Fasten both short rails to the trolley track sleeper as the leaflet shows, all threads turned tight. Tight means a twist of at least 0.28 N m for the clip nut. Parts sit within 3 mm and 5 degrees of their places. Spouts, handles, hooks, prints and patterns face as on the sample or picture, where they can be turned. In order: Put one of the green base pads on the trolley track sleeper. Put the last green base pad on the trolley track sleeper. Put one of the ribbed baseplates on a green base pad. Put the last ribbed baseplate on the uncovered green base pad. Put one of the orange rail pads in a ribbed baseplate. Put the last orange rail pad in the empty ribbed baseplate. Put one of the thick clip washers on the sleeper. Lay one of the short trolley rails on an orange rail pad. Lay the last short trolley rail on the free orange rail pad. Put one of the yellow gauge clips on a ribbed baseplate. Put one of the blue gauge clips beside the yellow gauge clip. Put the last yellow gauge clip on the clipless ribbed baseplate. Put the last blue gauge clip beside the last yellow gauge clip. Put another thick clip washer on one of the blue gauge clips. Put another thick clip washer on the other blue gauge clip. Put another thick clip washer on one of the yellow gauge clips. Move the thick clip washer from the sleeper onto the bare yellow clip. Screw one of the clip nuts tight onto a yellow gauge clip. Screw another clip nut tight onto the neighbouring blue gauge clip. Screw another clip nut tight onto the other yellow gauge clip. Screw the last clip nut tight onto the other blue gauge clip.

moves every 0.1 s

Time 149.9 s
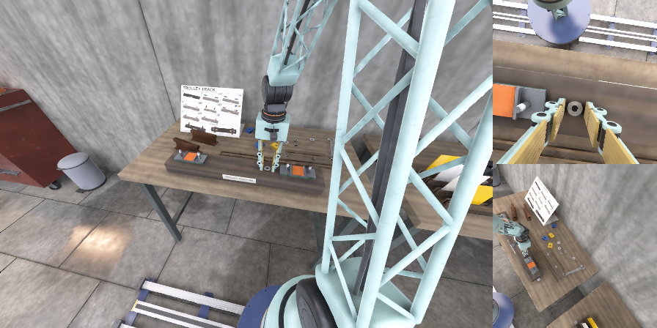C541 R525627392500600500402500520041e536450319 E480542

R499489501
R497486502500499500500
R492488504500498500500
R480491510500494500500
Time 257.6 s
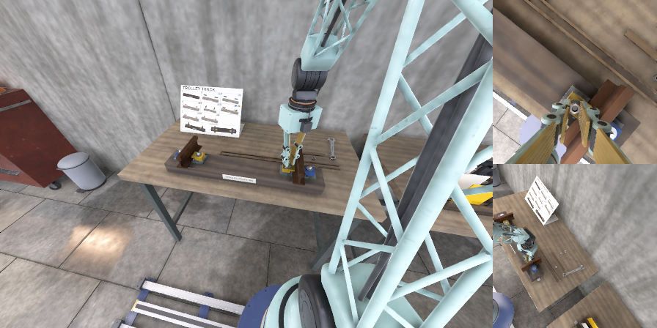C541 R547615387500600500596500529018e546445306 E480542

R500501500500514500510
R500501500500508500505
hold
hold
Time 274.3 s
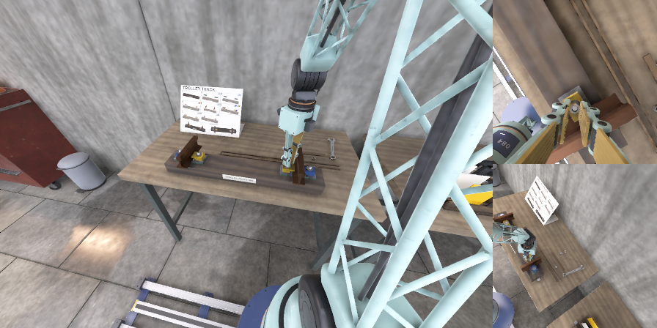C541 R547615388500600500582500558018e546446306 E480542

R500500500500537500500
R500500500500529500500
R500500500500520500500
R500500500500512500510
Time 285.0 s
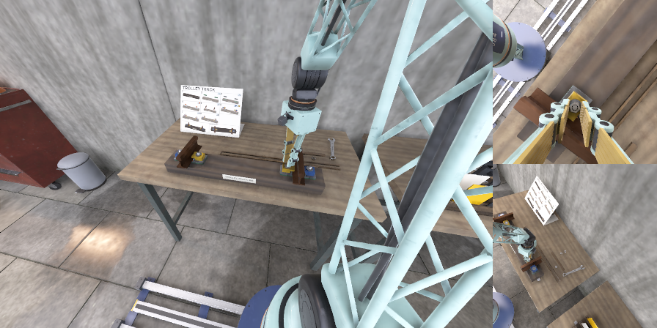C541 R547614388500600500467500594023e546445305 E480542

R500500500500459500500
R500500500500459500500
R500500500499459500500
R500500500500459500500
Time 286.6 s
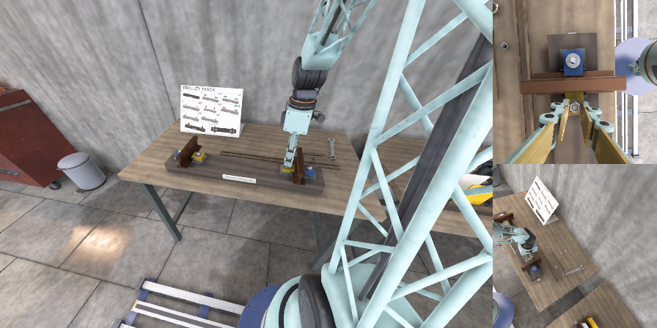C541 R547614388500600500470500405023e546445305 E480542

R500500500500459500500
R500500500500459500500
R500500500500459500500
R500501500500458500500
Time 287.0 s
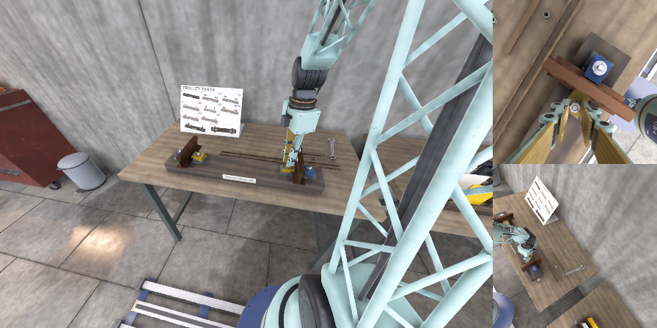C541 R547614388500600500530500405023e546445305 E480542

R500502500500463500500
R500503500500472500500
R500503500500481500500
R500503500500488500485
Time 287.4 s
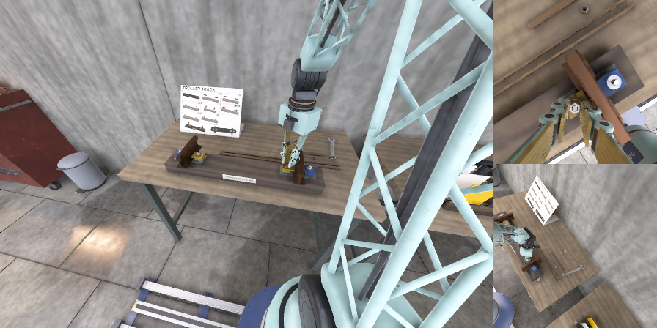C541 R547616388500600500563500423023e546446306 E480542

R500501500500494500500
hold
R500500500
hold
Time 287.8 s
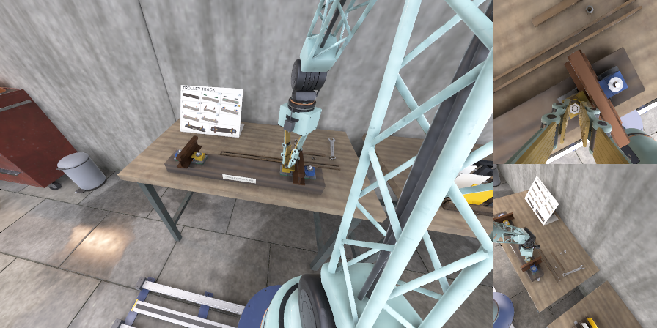C541 R547616388500600500566500425018e546446307 E480542

R500500500500510500500
R500500500500525500500
R500500500501536500500
R500500500501540500500
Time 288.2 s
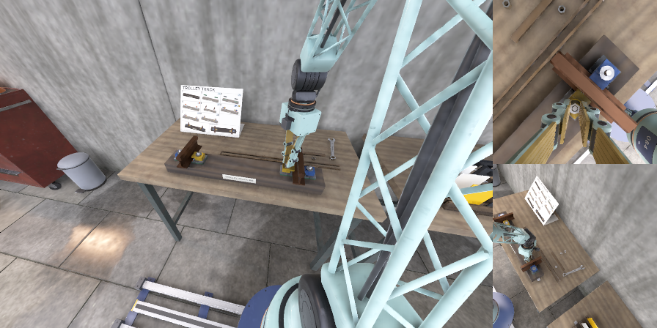C541 R547616388500600500533500406018e546446306 E480542

R500500500500541500500
R500500500500541500500
R500500500500542500500
R500500500500542500500
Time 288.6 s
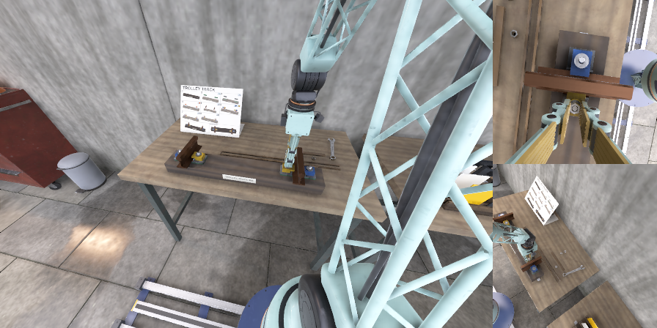C541 R547616387500600500473500404018e546446306 E480542

R500500500500541500500
R500500500500541500500
R500500500500541500500
R500500500500542500500
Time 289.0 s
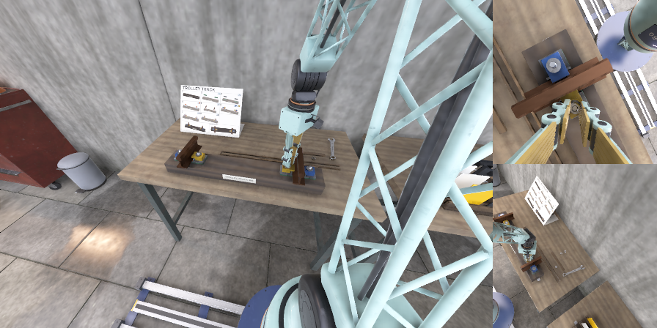C541 R547616388500600500423500436018e546446306 E480542

R500500500500542500500
R500500500500541500500
R500500500500541500500
R500500500500542500500
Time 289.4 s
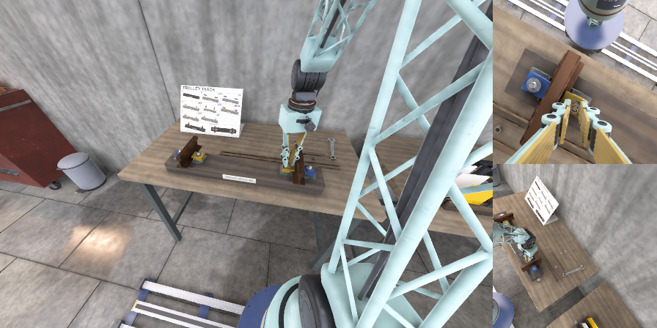C541 R547616388500600500400500492018e546446307 E480542

R500500500500542500500
R500500500500541500500
R500500500500541500500
R500500500500542500500
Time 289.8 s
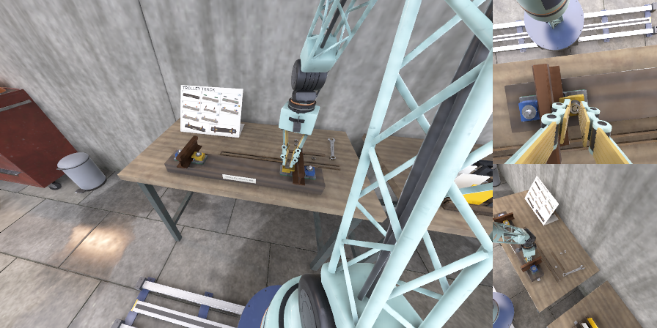C541 R547616388500600500414500551018e546446307 E480542

R500500500500542500500
R500500500500541500500
R500500500500541500500
R500500500500541500500
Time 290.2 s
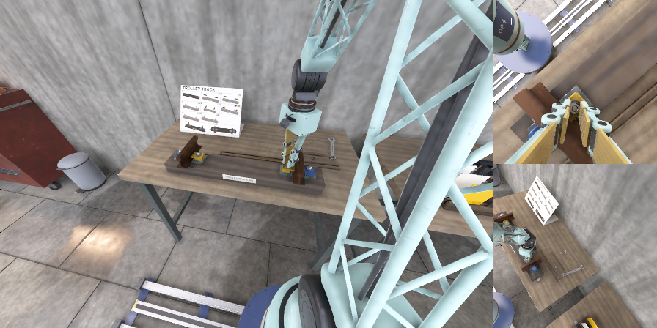C541 R547616388500600500459500591018e546446307 E480542

R500500500500542500500
R500500500500542500500
R500500500500541500500
R500500500500541500500
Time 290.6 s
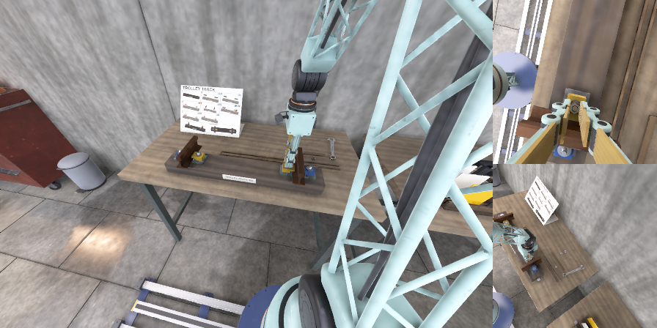C541 R547616388500600500518500598018e546446307 E480542

R500500500500542500500
R500500500500542500500
R500500500500541500500
R500500500500541500500
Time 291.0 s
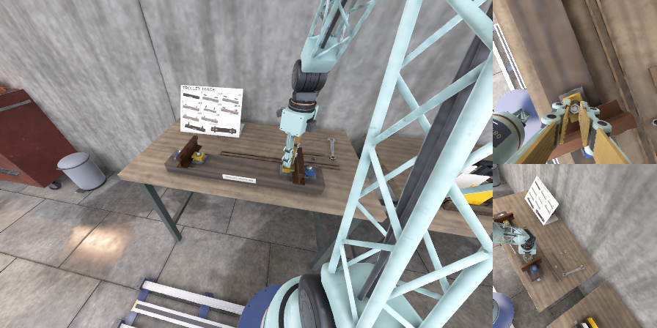C541 R547616388500600500571500570018e546446306 E480542

R500500500500542500500
R500500500500537500500
R500500500500529500500
R500500500500520500500
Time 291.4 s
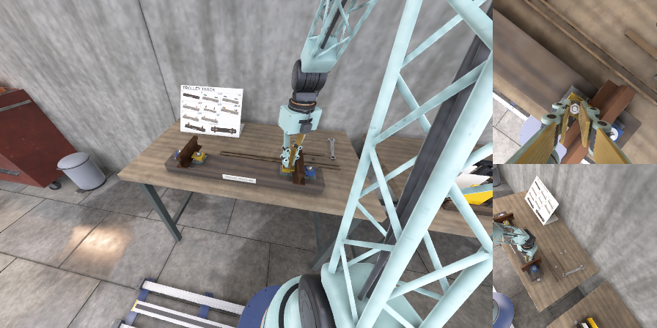C541 R547616388500600500596500528018e546446306 E480542

R500500500500513500510
R500500500500507500505
hold
hold
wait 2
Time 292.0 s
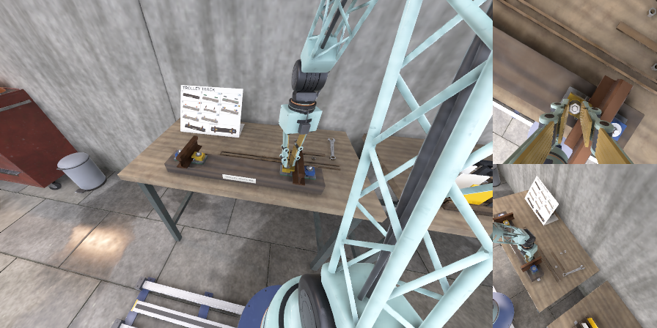C541 R547616388500600500598500519023e546446306 E480542

R500497500500486500500
R500495500500471500500
R500496500500462500500
R500499500500459500500
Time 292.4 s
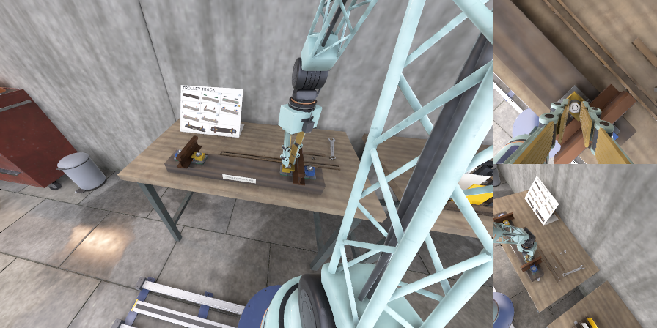C541 R547615387500600500586500551023e546445305 E480542

R500500500500458500500
R500500500500459500500
R500500501500459500500
R500500500500459500500
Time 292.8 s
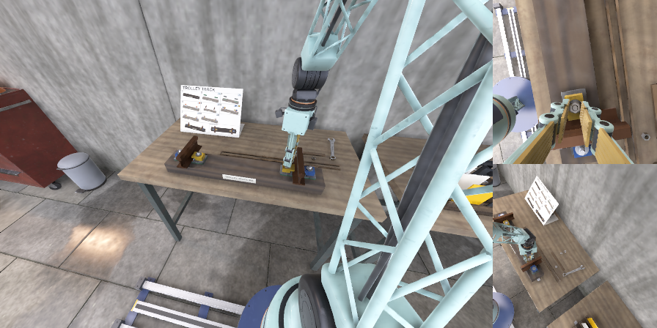C541 R547615388500600500541500591023e546445305 E480542

R500500500500458500500
R500500500500458500500
R500500500500459500500
R500500500500459500500
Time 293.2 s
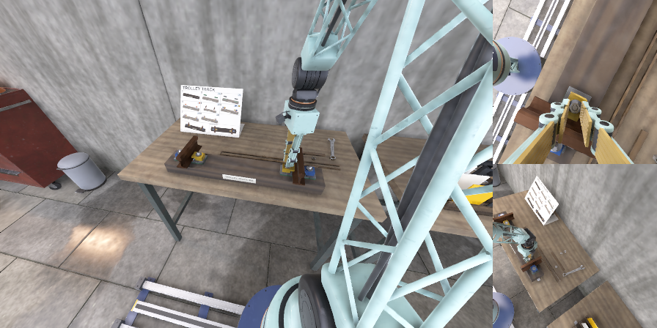C541 R547615388500600500481500598023e546445305 E480542

R500500500500459500500
R500500500500459500500
R500500500500459500500
R500500500500458500500
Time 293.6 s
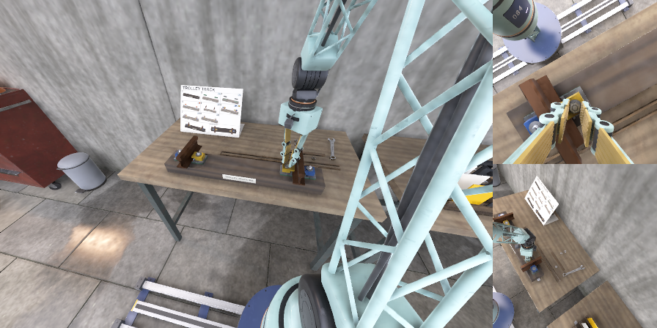C541 R547615388500600500429500570023e546445306 E480542

R500500500500459500500
R500500500500459500500
R500500500500459500500
R500500500500459500500
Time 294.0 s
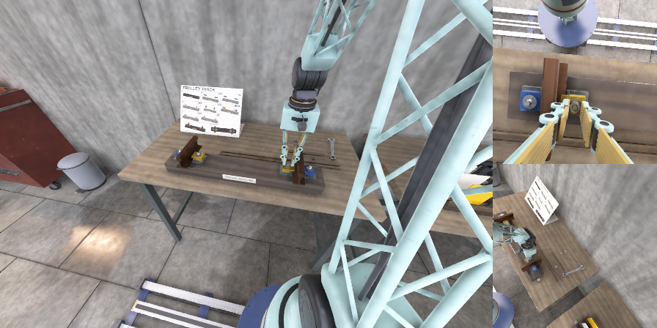C541 R547615388500600500401500517023e546445306 E480542

R500500500500459500500
R500500500500458500500
R500500500500458500500
R500500500500459500500
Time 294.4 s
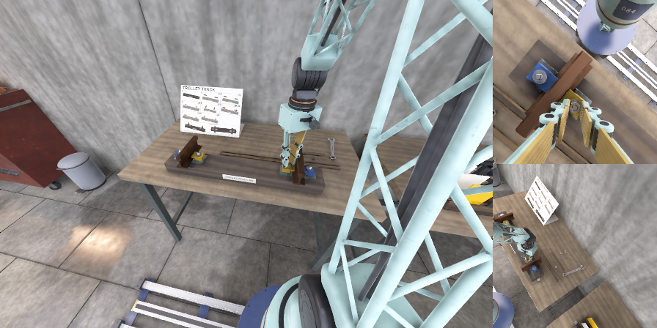C541 R547615388500600500410500457023e546445306 E480542

R500500500500459500500
R500500500500459500500
R500500500500458500500
R500500500500459500500
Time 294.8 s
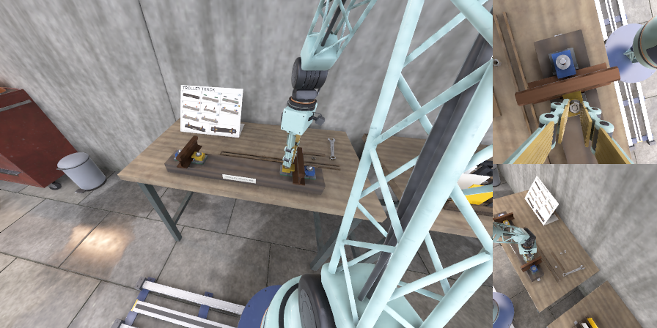C541 R547615388500600500451500413023e546445306 E480542

R500500500500459500500
R500500500500459500500
R500500500500458500500
R500501500500458500500
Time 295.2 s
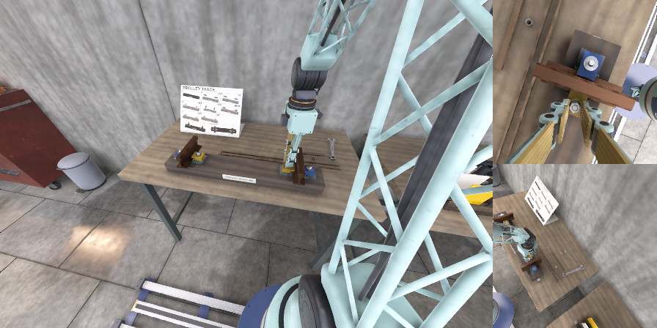C541 R547615388500600500509500400023e546445306 E480542

R500501500500459500500
R500502500500464500500
R500503500500472500500
R500504500500481500500
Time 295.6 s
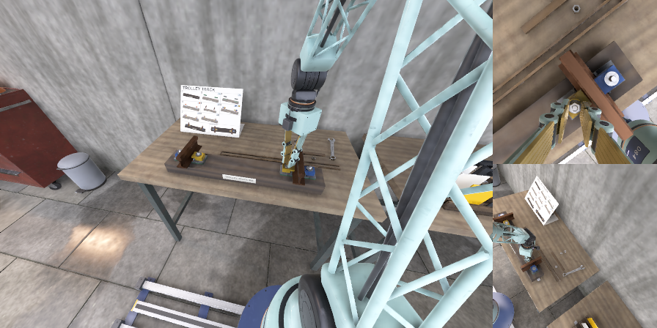C541 R547615388500600500554500416023e546446306 E480542

R500502500500488500485
R500501500500494500500
hold
hold
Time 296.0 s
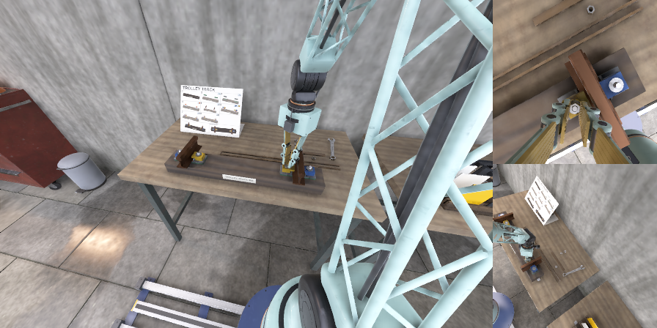C541 R547616388500600500567500426018e546446307 E480542

hold
R500500500500510500500
R500500500500525500500
R500500500500536500500
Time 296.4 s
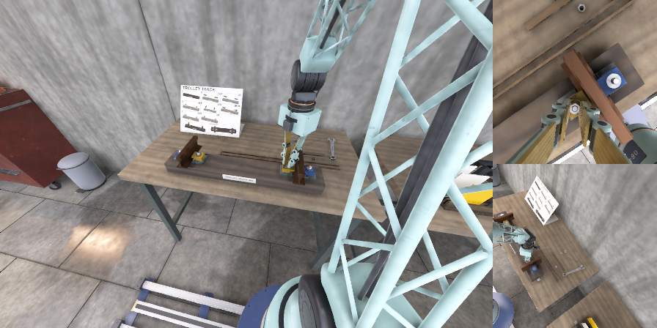C541 R547616388500600500554500416018e546446307 E480542

R500500500500540500500
R500500500500541500500
R500500500500542500500
R500500500500543500500
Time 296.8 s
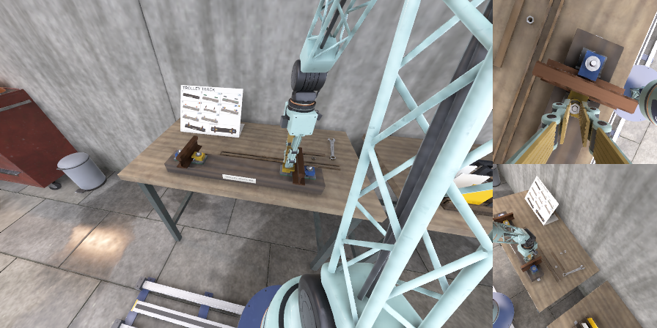C541 R547616388500600500496500400018e546446307 E480542

R500500500500543500500
R500500500500542500500
R500500500500542500500
R500500500500542500500
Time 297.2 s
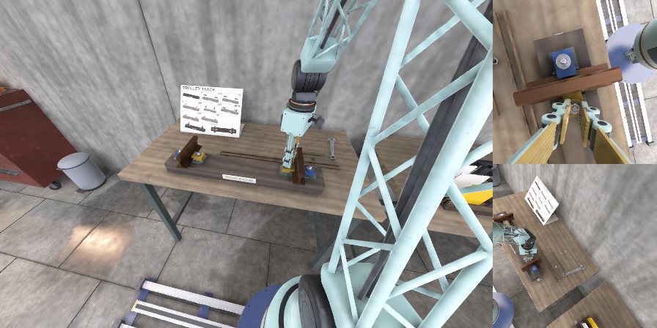C541 R547616388500600500439500421018e546446307 E480542

R500500500500542500500
R500500500500542500500
R500500500500542500500
R500500500500543500500
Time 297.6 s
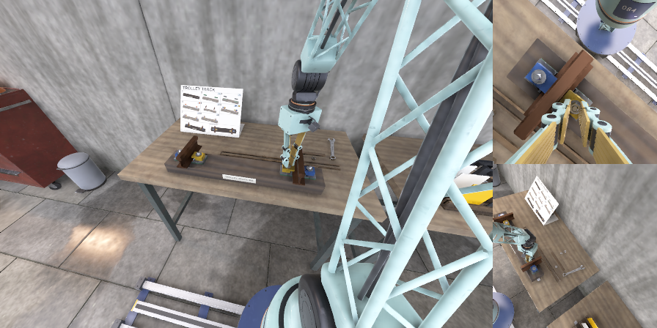C541 R547616388500600500404500471018e546446307 E480542

R500500500500543499500
R500500500500542499500
R500500500500542500500
R500500500500542500500
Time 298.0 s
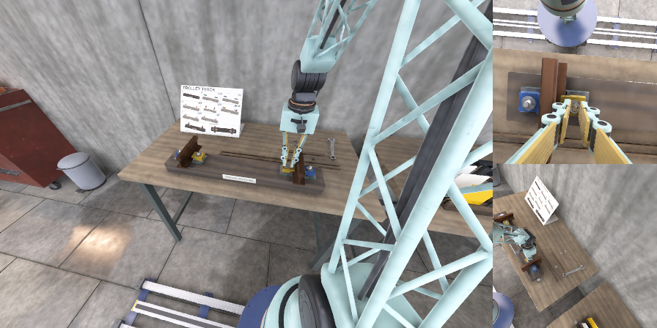C541 R547616388500600500406500533018e546446307 E480542

R500500500500542500500
R500500500500542500500
R500500500500542500500
R500500500500542500500
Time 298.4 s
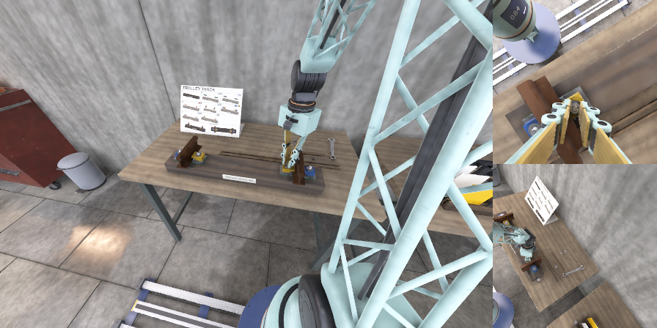C541 R547616388500600500442500582018e546446307 E480542

R500500500500543500500
R500500500500543500500
R500500500500542500500
R500500500500541500500
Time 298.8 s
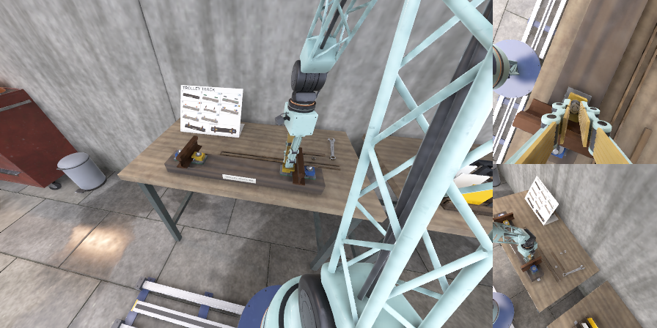C541 R547617388500600500501500600018e546446307 E480542

R500500500500540500500
R500500500500537500500
R500500500500530500500
R500500500500524500500
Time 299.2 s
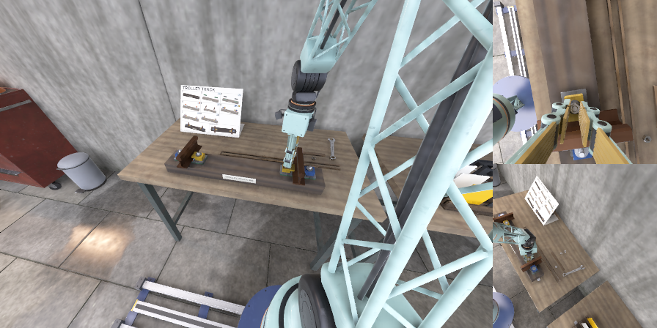C541 R547617388500600500551500586018e546446307 E480542

R500500500500519500500
R500500500500516500500
R500500500500513500500
R500500500500510500500
